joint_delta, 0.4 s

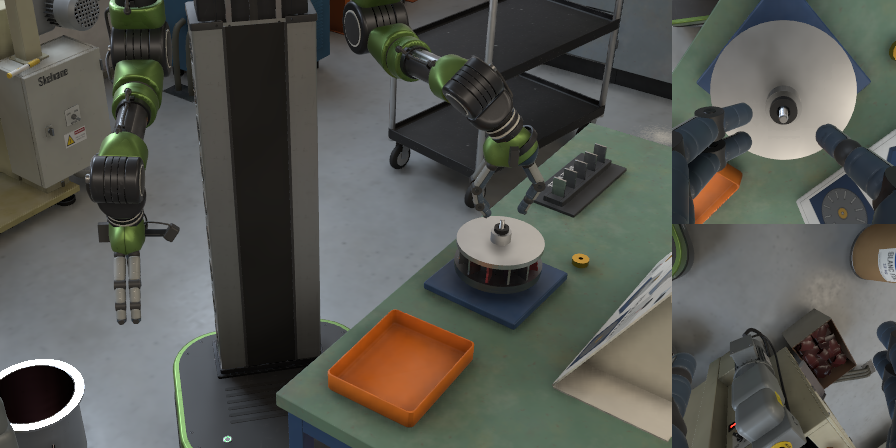R joints 10 -7 92 -3 -109 -5, 398 -283 73, 27 -5 -96, 96 -9 27, 126, tips 0 -75 146, 12 74 147, -12 74 147. L joints 13 -10 110 -36 -82 -115, 402 361 172, 0 0 -100, 20 98 0, 46, tips 0 32 145, 12 -31 147, -12 -31 146. Torso joints 810. Base. Camera 1739 -213 1084, -82 17 -55, 21 98 0

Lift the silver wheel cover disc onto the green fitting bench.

Ri500500500m500500500 L501503422490557547500t500500500i500500500m500500500 B500500500
